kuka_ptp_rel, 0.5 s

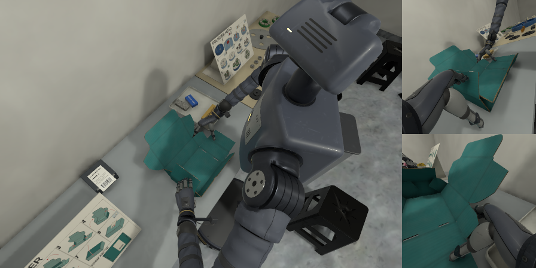R joints -11 51 -46 81 -12 24 79, 288 -223 18, -6 61 -79, 93 31 17, 96, tips 26 -15 122, 20 106 124, 4 106 126, -12 107 122, -28 104 102. L joints 27 61 -93 106 10 14 33, 268 127 106, -2 -45 -89, -42 81 -40, 96, tips 15 12 123, 21 -104 125, 4 -107 125, -13 -107 122, -28 -104 102. Torso joints 910. Base. Camera 219 409 1077, 7 -52 -85, -97 -23 6

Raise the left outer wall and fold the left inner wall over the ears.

R: PTP_REL {A1 1.91, A2 0.26, A3 -1.94, A4 -1.33, A5 -1.43, A6 2.51, A7 0.39}
R: GRIP(89.6)
R: SET_thumb({thumb_x 1.6, thumb_y 2.1, thumb_z 0.6})
R: SET_index({index_x 1.1, index_y -1.4, index_z 0.7})
L: PTP_REL {A1 -36.69, A2 -9.45, A3 32.85, A4 -3.85, A5 10.28, A6 7.00, A7 -22.68}
